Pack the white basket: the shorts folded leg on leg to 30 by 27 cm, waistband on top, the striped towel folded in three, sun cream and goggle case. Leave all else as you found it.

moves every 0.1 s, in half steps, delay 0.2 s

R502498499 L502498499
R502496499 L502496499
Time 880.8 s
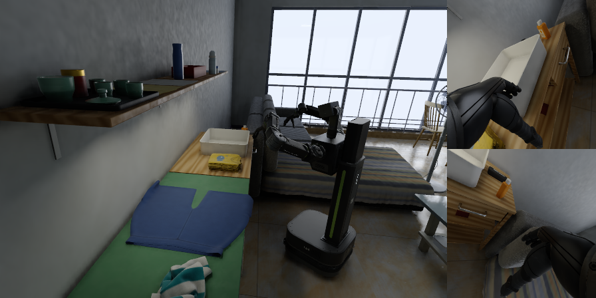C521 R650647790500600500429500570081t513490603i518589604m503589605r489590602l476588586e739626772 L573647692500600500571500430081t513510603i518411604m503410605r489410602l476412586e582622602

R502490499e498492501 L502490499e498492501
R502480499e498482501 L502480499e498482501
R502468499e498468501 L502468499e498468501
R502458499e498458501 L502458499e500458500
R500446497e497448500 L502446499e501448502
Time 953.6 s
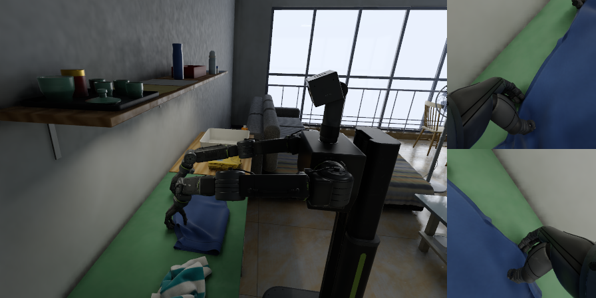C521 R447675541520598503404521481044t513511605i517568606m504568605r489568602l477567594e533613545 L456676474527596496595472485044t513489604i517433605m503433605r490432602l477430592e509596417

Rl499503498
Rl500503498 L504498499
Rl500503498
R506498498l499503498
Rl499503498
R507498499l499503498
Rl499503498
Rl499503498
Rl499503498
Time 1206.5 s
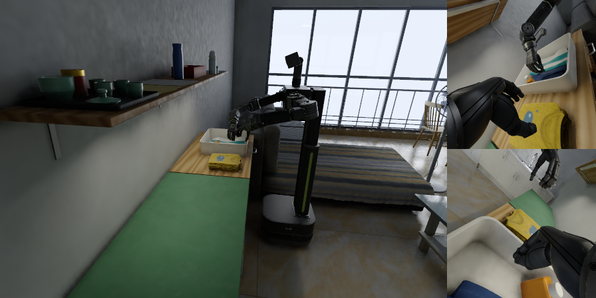C521 R522652699499600495485494401000t512537604i519541605m504541605r489542602l477544592e569600784 L535629639485597520557525422053t512493604i518428605m503428605r489429602l476426591e623572595

R503498500t502512495i499493497m500497498
Rt502513495i498492497
Rt503516492i498490495m500495497
Rt503517492i498488495
Rt504516492
Rt504518490i499487494m501494497
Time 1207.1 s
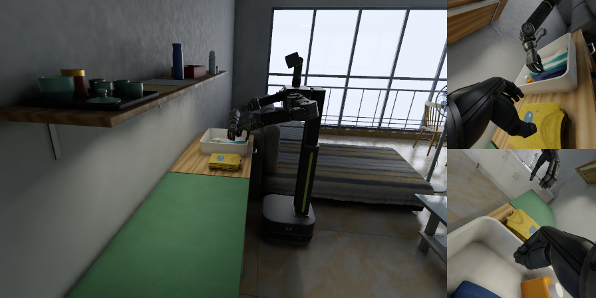C521 R522652699499600494484494401000t511539603i518542605m503542605r489542602l477544592e569600784 L535629639485597520557525422053t512493604i518428605m503428605r489429602l476426591e623572595

Rt504516492i499488495m501495497
Rt505517491i500487494m501494497
Rt506519491
R502490509t505513495i503491497m501498499r499505501l499504501
R502476516500504500500t503489503i503509502m500516502r499521503l497518502
R502454532500508500500t502462504i502534502m500536502r498537501l498534498
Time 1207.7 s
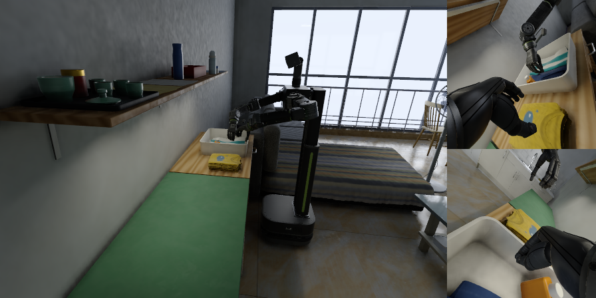C521 R522652699499600494484494401000t509539603i514543605m502542605r489542602l477544592e569600784 L535629639485597520557525422053t512493604i518428605m503428605r489429602l476426591e623572595

R500438548500514500500t501454501i501539500m499537500r500536499l501534495
R499436567500520500500t501465499i500531499m501524499r502523497
R496448582500526500500i500518496m501513497r502511497l502510496
R493464595500530500500i500509498r501504499l501504498
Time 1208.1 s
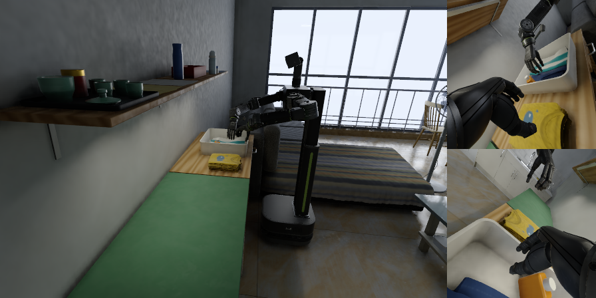C521 R522647703499600494481494402047t511510607i517568609m502572608r488575605l474575592e568598788 L535629639485597521557526422053t512493604i518428605m503428605r489429602l476426591e623572595

R489478605502536499500
R485486614502540499500e528480587
R480490620502542499500
R478490624500544500500
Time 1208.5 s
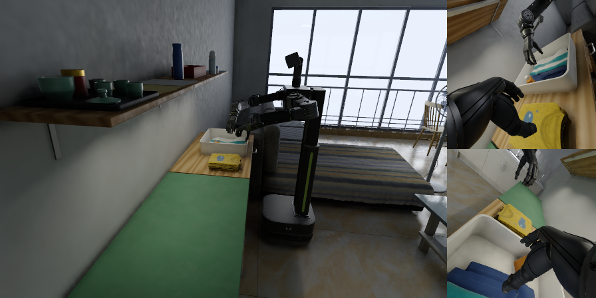C521 R521640716498600495467494406078t512494605i518584606m503585605r490586602l476585588e571595801 L535629639485597521557526422053t512493604i518428605m503428605r489429602l476426591e623572595

R476492628500546500500
R475494629500548500500
R473496631500550500500
R473496628500550500500
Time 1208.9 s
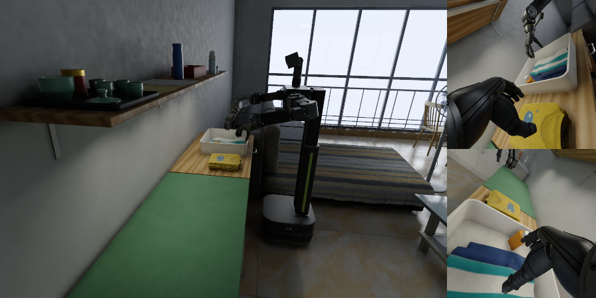C521 R517639735497600496446495416079t512494604i518585606m503585605r490586602l476585587e576592815 L535629639485597521557526422053t512493604i518428605m503428605r489429602l476426591e623572595

R474496625500548500500e543490555
R474498622500548500500e541490549
R474500622500548500500e535488541
R474504622500548500500
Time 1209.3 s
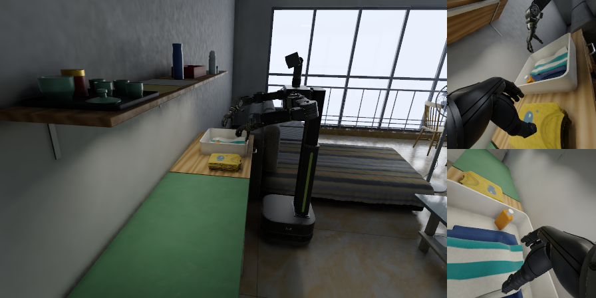C521 R513638752496600496428495431079t512494604i518585606m503585605r490586602l476585587e584591825 L535629639485597520557526422053t512493604i518428605m503428605r489429602l476426591e623572595

R474506625502550499500
R474510625502550499500
R472514626502552499500
R473516621500550500500
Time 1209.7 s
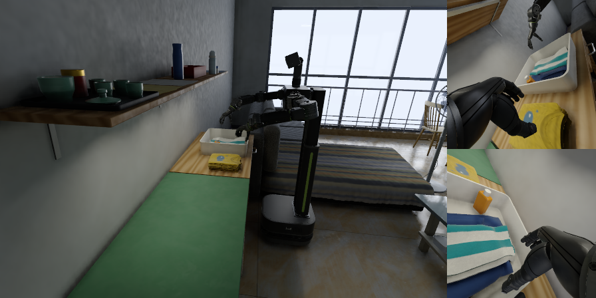C521 R508639773496600497411495455079t512494604i518585606m503585605r490586602l476585587e589590832 L535629639485597520557526422053t512493604i518428605m503428605r489429602l476426591e623572595

R473520618500550500500
R476524608502546499500
R478526599502544499500
R480532584502538499500e500506497
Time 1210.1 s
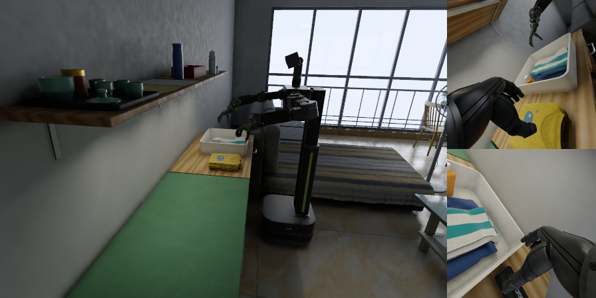C521 R504641792496600499402496481079t512494604i518585606m503585605r489586602l476585587e593590835 L535629639485597520557525422053t512493604i518428605m503428605r489429602l476426591e623572595

R483538572502534499500
R486556557502528499500
R491574543502524499500
R494582531502518499500
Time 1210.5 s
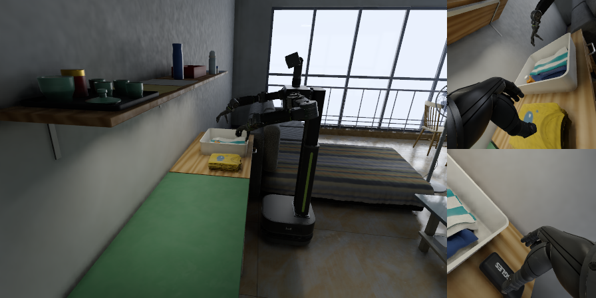C521 R500646806497600500400497502079t512494604i518585606m503585605r490586602l476585587e594592835 L535629639485597520557525422053t512493604i518428605m503428605r489429602l476426591e623572595

R496578521502512499500
R498558514500508500500
R502534506500504500500
R502514503
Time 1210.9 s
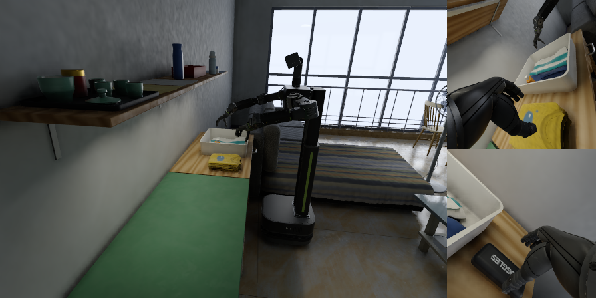C521 R498657812498600500401498514079t512494604i518585606m503585605r490586602l476585587e592596832 L535629639485597520557525422053t512493604i518428605m503428605r489429602l476426591e623572595

hold
hold
hold
R501508502
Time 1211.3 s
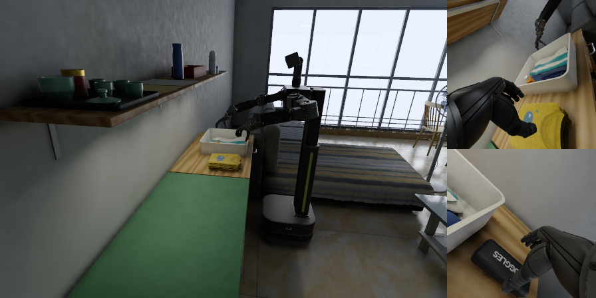C521 R498662813498600500401498515079t512494604i518585606m503585605r490586602l476585587e592598831 L535629639485597520557525422053t512493604i518428605m503428605r489429602l476426591e623572595

R501518502
R501536502
R503552500
R503564500500502500500
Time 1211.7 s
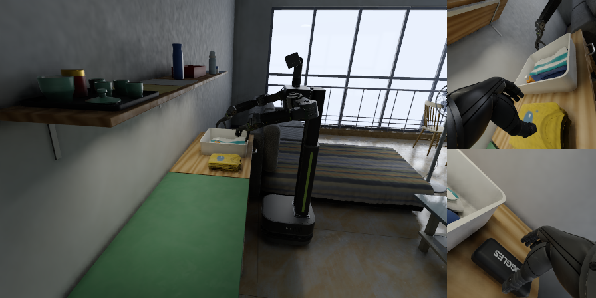C521 R498664813498600501401498515079t512494604i518585606m503585605r490586602l476585587e592599830 L535629639485597520557525422053t512493604i518428605m503428605r489429602l476426591e623572595

R504568502e487526474
R501558502
R503544500
R503526500
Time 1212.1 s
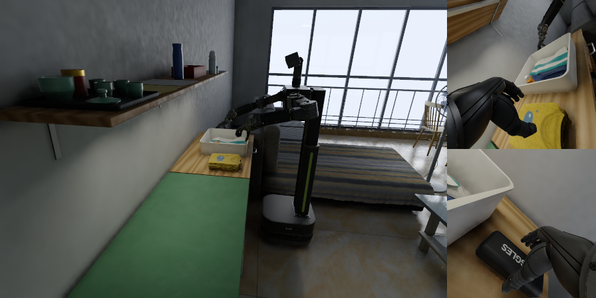C521 R498673813499600500401499516079t512494604i518585606m503585605r490586602l476585587e591603827 L535629639485597520557525422053t512493604i518428605m503428605r489429602l476426591e623572595

hold
hold
hold
hold
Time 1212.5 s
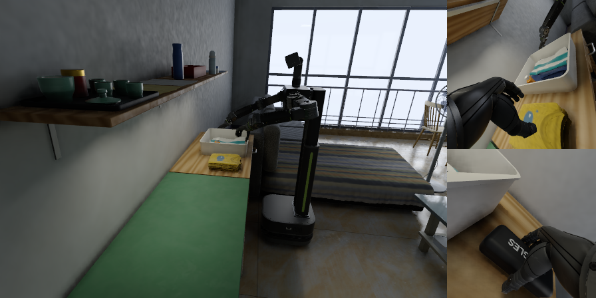C521 R498678813499600501401499516079t512494604i518585606m503585605r490586602l476585587e590605825 L535629639485597520557525422053t512493604i518428605m503428605r489429602l476426591e623572595

Rt500505500i500497500m500494500r500496500l500496502
hold
Ri500497500m500494501r500496500
Rt500504500i500497500m500494501r500496500l501497501
Rt500504500i500497500m500495500r500496500l501497501
Rt500504500i500497500m500495500r500496500
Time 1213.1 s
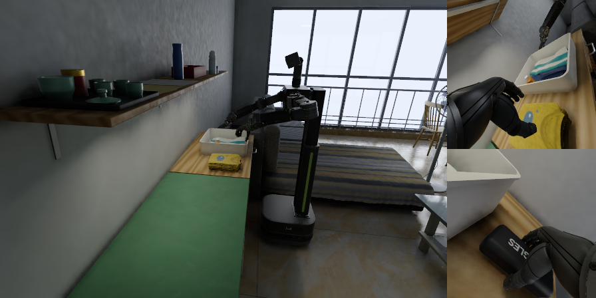C521 R498678813499600501401498516069t512499605i518582606m503579605r490582602l476581589e590605825 L535629639485597520557525422053t512493604i518428605m503428605r489429602l476426591e623572595

Rt500504500i500497500m500495500r500496500l500495502
Rt500504500i500497500m500495500r500496500l500490502
Rt500504500m500495500r500495500l500492501
Rt500504500i500497500m500495500r500495500l500495500
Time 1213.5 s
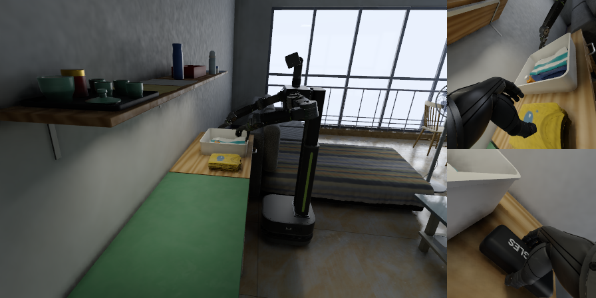C521 R498678813499600501401498516060t512503605i518578606m503573605r490577602l477578590e590605825 L535629639485597520557525422053t512493604i518428605m503428605r489429602l476426591e623572595

Rt500499500m500500499r500495500l500497500
Ri500497500m500501500r500495500l500495500
Ri500497500r500495500
Rr500495500l500501500
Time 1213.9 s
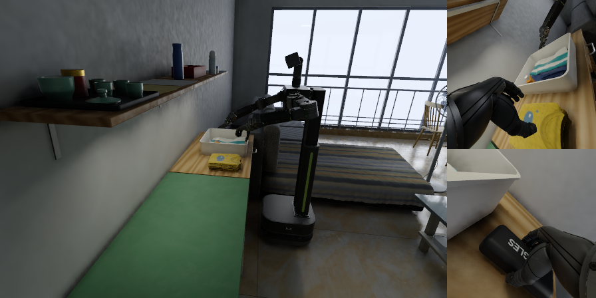C521 R498678813499600501401498516055t513505605i517574606m503570606r490571602l477569592e590605825 L535629639485597520557525422053t512493604i518428605m503428605r489429602l476426591e623572595

Ri500497500r500495500
Ri500497500r500500499
Ri500497500r500501500
Rt500501500i500497500
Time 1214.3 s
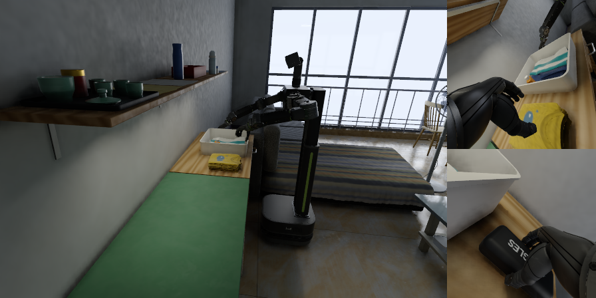C521 R498678813499600501401498516056t513503605i517571606m503571606r490566602l477568592e590605825 L535629639485597520557525422053t512493604i518428605m503428605r489429602l476426591e623572595

Ri500496500
Ri500499500
Rt501518499i500493499m500495499r500498500
Rt502535494i500485497m500490498r500496499l500499500
Rt503546487i500477494m501488497r500494499l500498500
Rt503543488r500493499
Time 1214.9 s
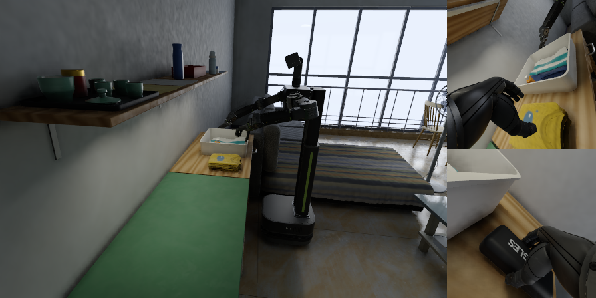C521 R498678813499600501401498516051t513505605i517568606m503569605r489568602l477569592e590605825 L535629639485597520557525422053t512493604i518428605m503428605r489429602l476426591e623572595

Rt503545486i499472493m501486497l500498500
Rr501492499
Rm500486497l500498500
Ri500473493
hold
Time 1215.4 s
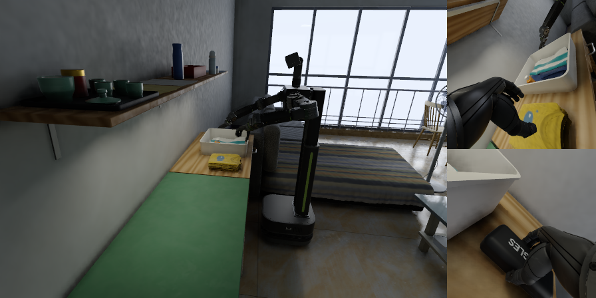C521 R498678813499600501401498516049t514507605i517568605m504568605r489567602l477567592e590605825 L535629639485597520557525422053t512493604i518428605m503428605r489429602l476426591e623572595

hold
R501494502
R501488502
R501478502t501545485l501498500
R503468500
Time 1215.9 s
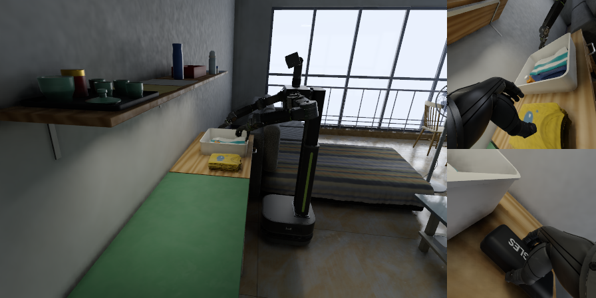C521 R498678813499600501401499516049t514507605i517568605m503567605r490567602l477566592e590605825 L535629639485597520557525422053t512493604i518428605m503428605r489429602l476426591e623572595

R503462500
R503458500
R503464500
R503472500
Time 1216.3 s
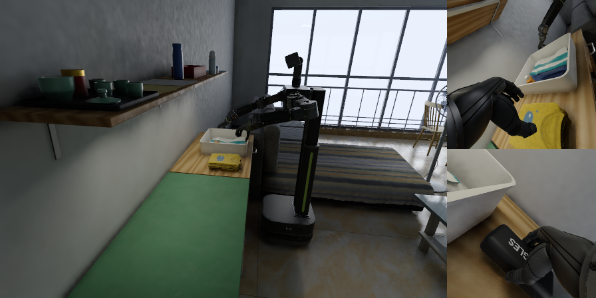C521 R498673813498600501401498516048t514507605i517568605m503567605r490567602l477566592e590603827 L535629639485597520557525422053t512493604i518428605m503428605r489429602l476426591e623572595

hold
hold
hold
Rt500545485
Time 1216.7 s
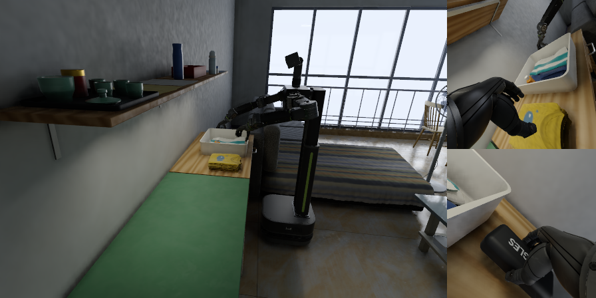C521 R498669813498600501401498516048t514507605i517568605m503567605r490567602l477566592e591601828 L535629639485597520557525422053t512493604i518428605m503428605r489429602l476426591e623572595

hold
hold
R501486502
R503472500
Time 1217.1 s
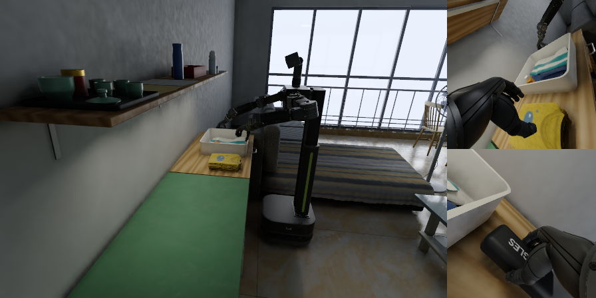C521 R498669813498600501401498516049t514507605i517568605m503567605r490567602l477566592e591601828 L535629639485597520557525422053t512493604i518428605m503428605r489429602l476426591e623572595

R503452500500498500500
R504436499500496500500
R505420496500494500500
R505410491500492500500
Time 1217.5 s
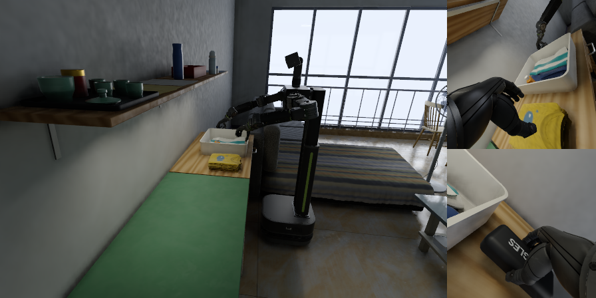C521 R498665813499600501401498516049t514507605i517568605m503567605r490567602l477566592e591600829 L535629639485597520557525422053t512493604i518428605m503428605r489429602l476426591e623572595

R511404481500488500500e506454523
R512402470500484500500t499545485l500498500
R516414459500480500500
R517432451499476498500
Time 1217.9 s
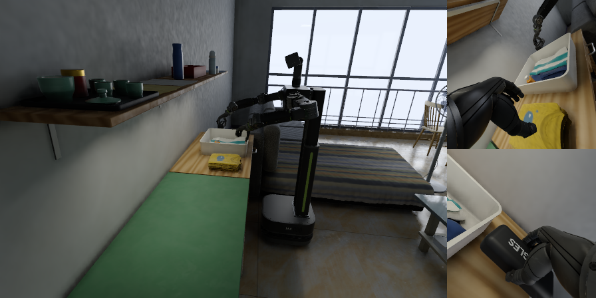C521 R499651812498600501401498511049t514507605i517568605m503567605r490567602l477566592e593595833 L535629639485597520557525422053t512493604i518428605m503428605r489429602l476426591e623572595

R518454445499472498500
R519470440499470498500
R521482433499468498500
R523486429500466500500
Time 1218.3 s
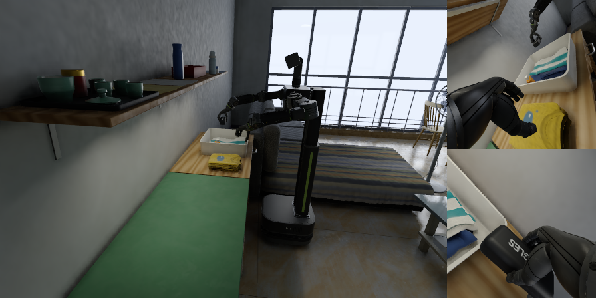C521 R501641804498600501400498499049t512506604i517568605m503567605r490567602l477566592e594590835 L535629639485597520557525422053t512493604i518428605m503428605r489429602l476426591e623572595

R523488423498464501500
R524488417498460501500
R524490415500458500500
R525492412500458500500e479496483
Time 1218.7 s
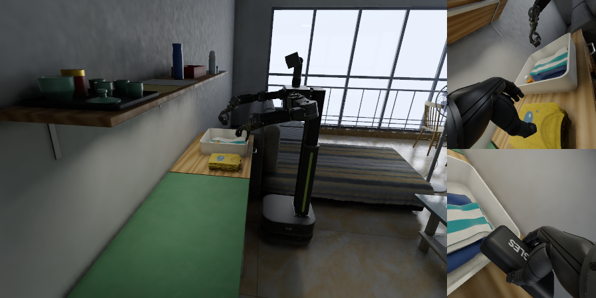C521 R504639794498600500401498483049t512506604i517567605m503567605r490567602l477566592e593589835 L535629639485597520557525422053t512493604i518428605m503428605r489429602l476426591e623572595

R525492409500458500500
R525494406499456498500
R525494406499456498500t502546485m501487497
R524494405499456498500
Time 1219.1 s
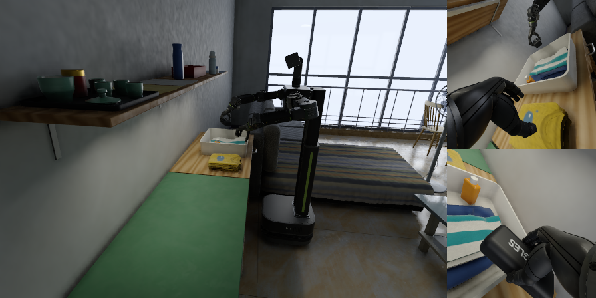C521 R508638779498600500409498459049t512506604i517567605m503567605r490567602l477566592e591589833 L535629639485597520557525422053t512493604i518428605m503428605r489429602l476426591e623572595

R524496405498458501500
R524496405498460501500
R525498406498460501500
R524498407500460500500
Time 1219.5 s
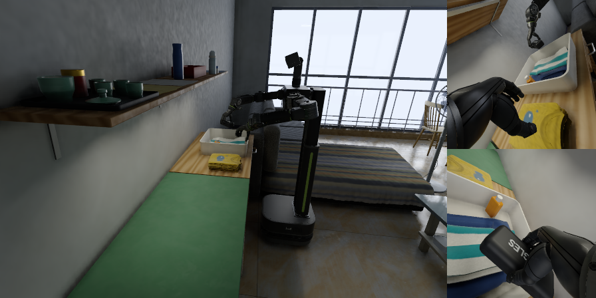C521 R511638764499600499421499439049t512506604i517568605m503567605r490567602l477566592e586590829 L535629639485597520557525422053t512493604i518428605m503428605r489429602l476426591e623572595

R524498405500460500500e462502451
R523498400500460500500e460500445
R524500397500460500500
R522500396500458500500
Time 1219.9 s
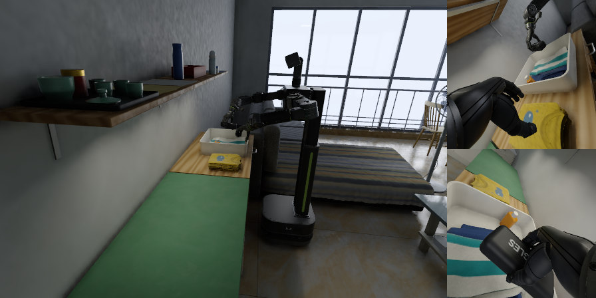C521 R514638749499600499436499423049t512506604i517568605m503567605r490567602l477567592e581591822 L535629639485597520557525422053t512493604i518428605m503428605r489429602l476426591e623572595

R524500395499458498500
R522500396497460500500t503546485r500493499l499498500
R521502397498462501500
R520504400498462501500
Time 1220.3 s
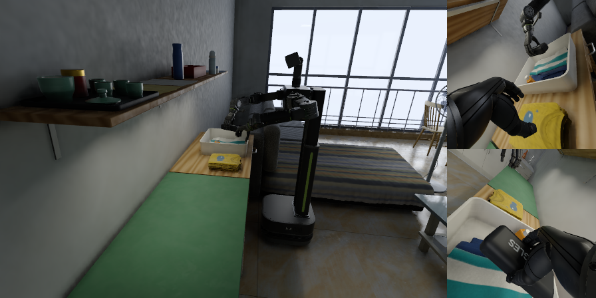C521 R517638733500600499454499411049t512506604i517568605m503567605r490567602l477567592e575591813 L535629639485597520557525422053t512493604i518428605m503428605r489429602l476426591e623572595

R520504406500464500500l500497500
R519504411500468500500
R515504419498472501500e479502425
R514508428498476501500
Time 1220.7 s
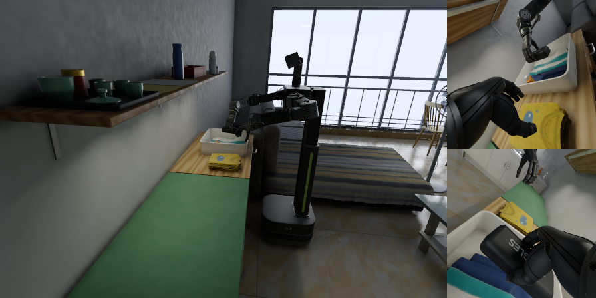C521 R520639717500600499473499404049t513506604i517568605m503567605r489567602l476566592e570593801 L535629639485597520557525422053t512493604i518428605m503428605r489429602l476426591e623572595

R512520437498478501500
R509536447500482500500
R507556457500486500500
R506568465500488500500
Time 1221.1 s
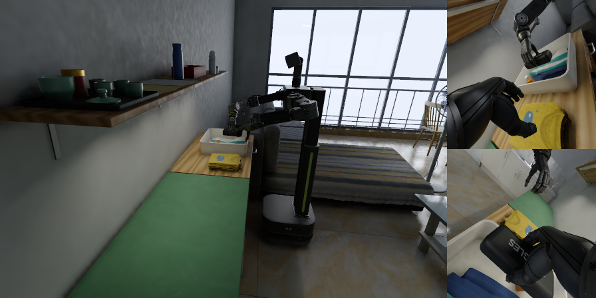C521 R522640707500600498485498401049t513506605i517568605m503567605r489567602l476566591e567594790 L535629639485597520557525422053t512493604i518428605m503428605r489429602l476426591e623572595

R505566473500492503500
R504556482500494503500
R503536490
hold
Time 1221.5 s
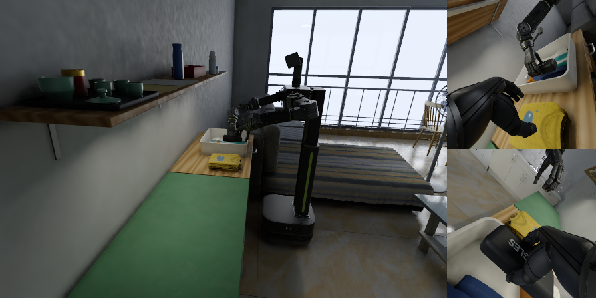C521 R522650700501600499492499400049t513506605i517568605m503567605r489567602l476566591e568599781 L535629639485597520557525422053t512493604i518428605m503428605r489429602l476426591e623572595

R503504500
Rm500487497l501497500
hold
hold
hold
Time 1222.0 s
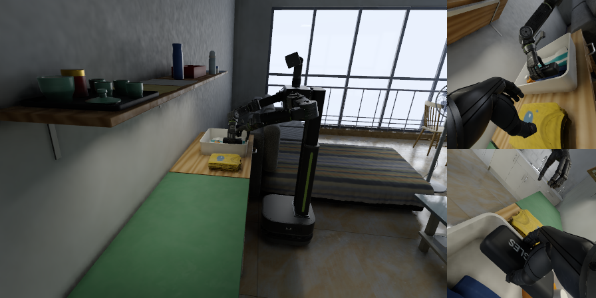C521 R522655699500600499494499400049t513506605i517568605m503567605r489567602l477566591e569602779 L535629639485597520557525422053t512493604i518428605m503428605r489429602l476426591e623572595

hold
hold
R502496503
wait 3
R504504502
R504512502
R504526502500502500500
R501536502
R501544502
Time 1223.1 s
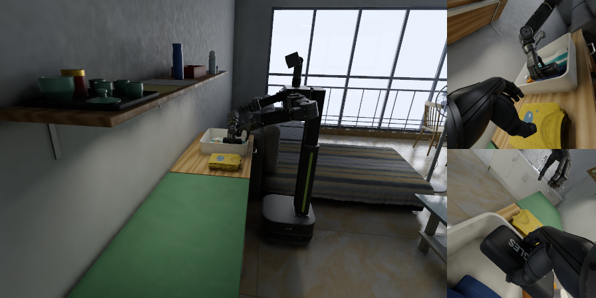C521 R522655699500600499494498400049t513506605i517568605m503567605r489567602l477566591e569602779 L535629639485597520557525422053t512493604i518428605m503428605r489429602l476426591e623572595

R501546502500502500500
R503546500
R504548499
R503550500e510518480
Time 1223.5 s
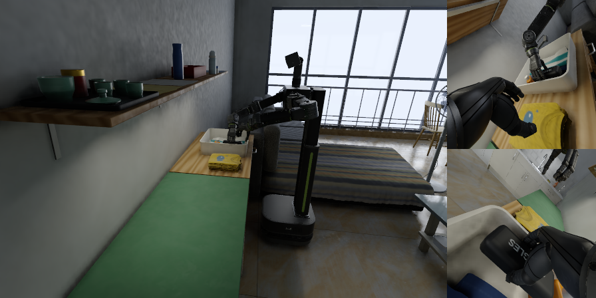C521 R522661699500600499493499400049t513506605i517568605m503567605r489567602l477566591e570605777 L535629639485597520557525422053t512493604i518428605m503428605r489429602l476426591e623572595

R503550500e508518478
R503548500e508516478
R503546500e511518476
R503538500e511514476
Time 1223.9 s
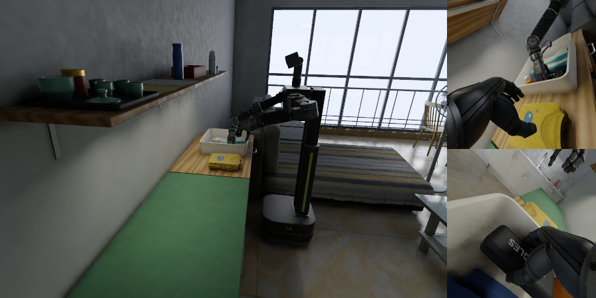C521 R522668699500600498492498400049t513506605i517568605m503567605r489567602l477566591e572608775 L535629639485597520557525422053t512493604i518428605m503428605r489429602l476426591e623572595

R503528500
R503516500
hold
hold
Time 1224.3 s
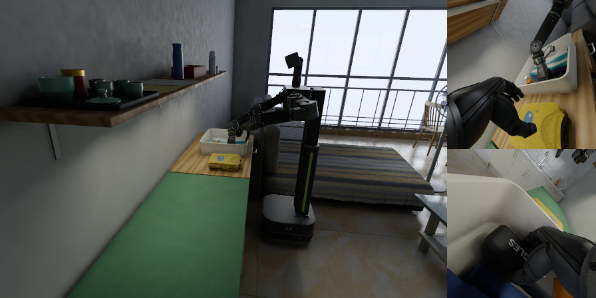C521 R522676699500600498492498400049t513506605i517568605m503567605r489567602l477566591e573611772 L535628639485597520557525422053t512493604i518428605m503428605r489429602l476426591e623572595

hold
R502500503497500500500t501536491i500480496m501491498r501495499l500498500
R502498503493500501500t500513499i500493499m500497499r500498500l500499500
R502498506491500502500t500499500i500501500m500501500r500501500l500501500
R502496506488500501500t500499500r500502500l500502500
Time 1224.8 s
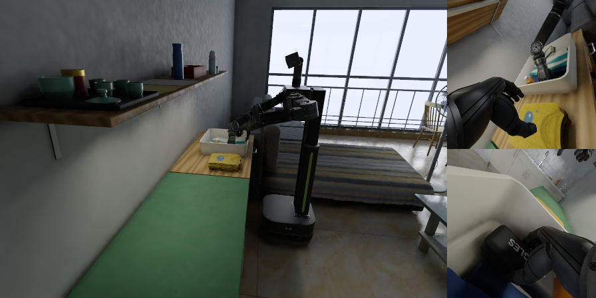C521 R522677699500600498492498400049t513506604i517568605m503567605r489567602l477566591e573611771 L535629639485597520557525422053t512493604i518428605m503428605r489429602l476426591e623572595

R503496508488502501500t500499500i500502500m500502500r500503500l500503500
R503494508488502501500t500499500i500502500m500503500r500503500l500503500
R503494508488500501500t500495499i500506500m500506500r500505500l500507500
R504494505488500501500t500497500i500507500m500507500r500506500l500509499e501502512
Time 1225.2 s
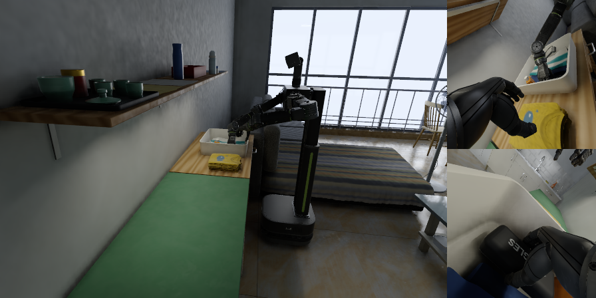C521 R522676699499600493492493401054t513503604i517569605m503569605r489568602l477568591e574613773 L535629639485597520557525422053t512493604i518428605m503428605r489429602l476426591e623572595

R504494505t499500500i500505500m501504500l500506499
Rt499503501i501500500l500502500
R502488503497500500500
R503478500t500502500
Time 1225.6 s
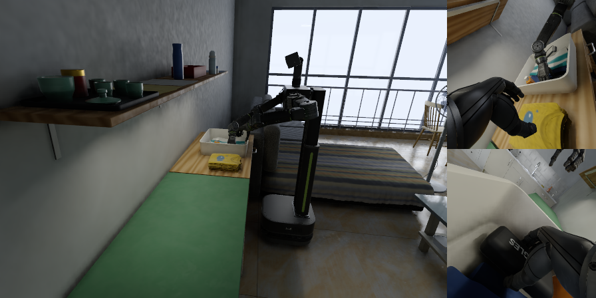C521 R522676700499599488492488401063t513499604i517576605m503575605r489574602l477576591e575614776 L535629639485597520557525422053t512493604i518428605m503428605r489429602l476426591e623572595

R503458500497500500500
R502440503497500500500t500501500
R504428505496500501500
R503422508
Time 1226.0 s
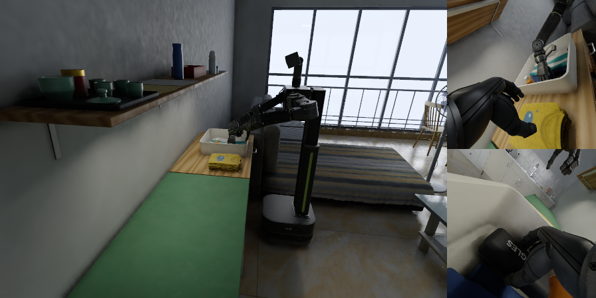C521 R522673700499599486491486401060t513503604i518575605m504576605r489575602l477577591e574613778 L535629639485597520557525422053t512493604i518428605m503428605r489429602l476426591e623572595

R505422509496502501500
R503422510
R506422513497504500500e486462537
R506424513
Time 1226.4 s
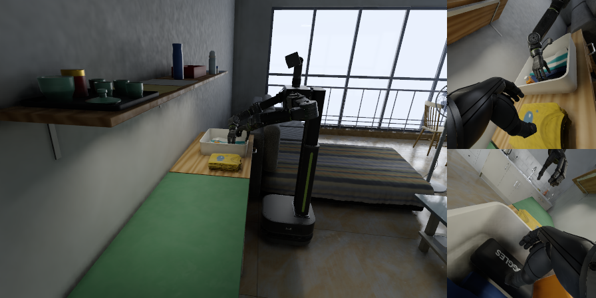C521 R522662700498599484491484402059t513503605i518575605m504576605r489575602l477577591e572609784 L535629639485597520557526422053t512493604i518428605m503428605r489429602l476426591e623572595

R505436516499504498500
R504452512
R505470509
R504484505
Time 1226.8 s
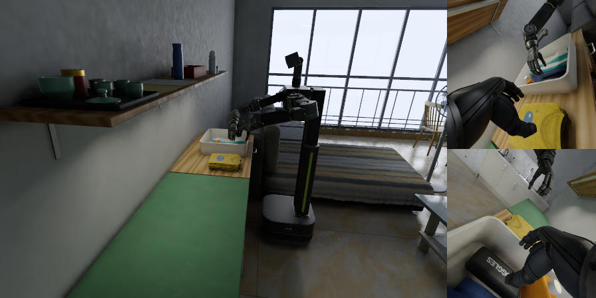C521 R523651702498599483489483402059t513503605i518575605m504576605r489575602l477577591e571603790 L535629639485597520557526422053t512493604i518428605m503428605r489429602l476426591e623572595

hold
hold
hold
R507486515498504501500t500497500i500504500m500503500r500504500l500503499 L504498502t500502500i500497500m500498500r500497500l501500501
